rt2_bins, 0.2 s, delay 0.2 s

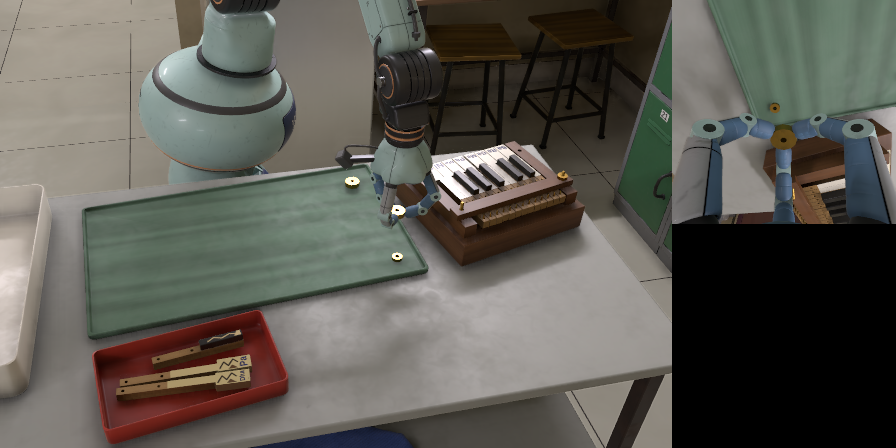R 268 -461 84, 0 0 -100, 40 92 0, 22, tips 0 -20 131, 17 9 132, -16 9 132. Base. Camera 192 -1398 818, -2 78 -63, 100 4 1

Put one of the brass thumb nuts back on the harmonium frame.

0 154 139 135 129 128 155 242 128 128 128 128 128 128 128 128 128 128 128 128
